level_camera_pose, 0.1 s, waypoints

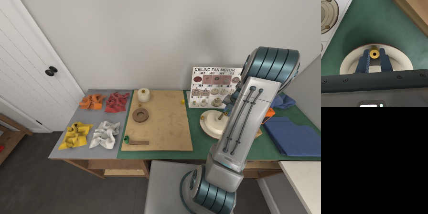R 443 630 476, 0 100 0, 66 0 -75, 20. Base. Camera 717, 0 77 64, 100 0 0
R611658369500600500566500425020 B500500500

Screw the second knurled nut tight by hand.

R611658369500600500529500404000
